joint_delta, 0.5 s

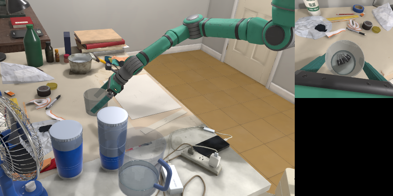R joints 36 80 -111 92 -138 43 -119, 805 131 51, 60 23 -76, 35 -94 0, 128. Camera 287 1130 775, 21 -83 -52, -95 -30 8

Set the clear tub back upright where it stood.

R573560526652518567530500
